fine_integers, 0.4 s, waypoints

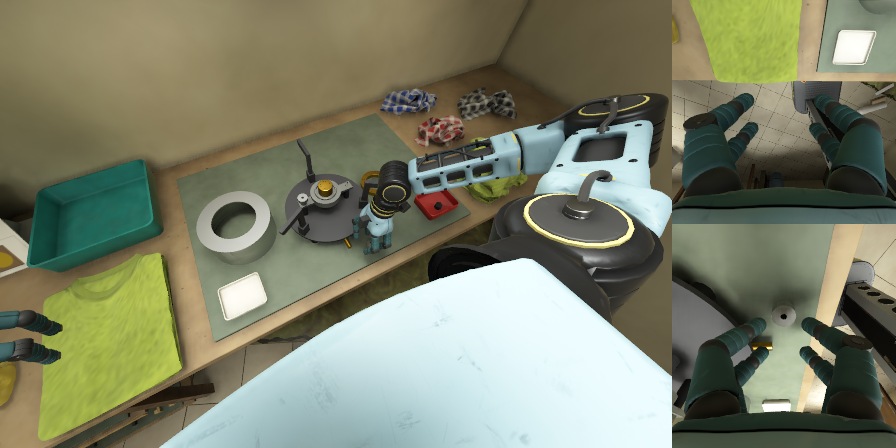R 314 -280 64, 0 18 -98, -99 12 2, 36, tips 19 -26 131, 19 26 131, -19 26 131, -19 -26 131. L 346 294 313, 0 -3 -100, -11 -99 2, 62, tips 19 39 131, 19 -39 131, -19 -39 131, -19 39 131. Base. Head -34 59. Camera 108 -38 664, 43 -29 -86, -56 -83 0
31398,-28046,6367,-20008,22566,2042,3578,1862,-2590,13113,1857,2608,13116,-1857,2634,13110,-1857,-2617,13128,34599,29374,31345,31116,-1748,29,6170,1857,3898,13122,1857,-3892,13114,-1857,-3862,13121,-1857,3860,13126,0,0,0,-5912,10297

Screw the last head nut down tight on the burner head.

31645,-27916,4754,-18840,23484,1952,3614,1861,-2610,13117,1857,2667,13159,-1857,2665,13084,-1857,-2589,13136,34617,29372,31341,31112,-1747,28,6209,1857,3918,13123,1857,-3843,13116,-1857,-3837,13121,-1857,3894,13127,2,3,3,-5910,10292
